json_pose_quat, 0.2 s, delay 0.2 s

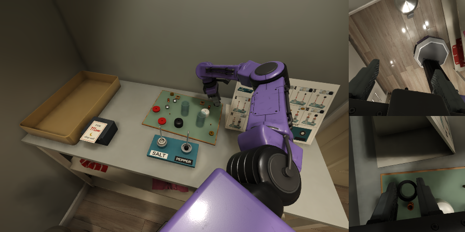R 393 -659 79, -39 -25 -88, -54 84 0, 34. L 364 434 458, 0 0 -100, 0 -100 0, 94. Base. Head -43 50. Camera 107 -53 682, 47 -45 -76, -69 -73 0
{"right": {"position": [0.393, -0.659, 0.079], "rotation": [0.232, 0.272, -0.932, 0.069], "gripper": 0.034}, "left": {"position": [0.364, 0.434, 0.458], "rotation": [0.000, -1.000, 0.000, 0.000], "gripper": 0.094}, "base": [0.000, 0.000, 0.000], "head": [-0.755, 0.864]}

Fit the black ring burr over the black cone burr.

{"right": {"position": [0.374, -0.570, 0.140], "rotation": [0.236, 0.237, -0.940, 0.059], "gripper": 0.024}}
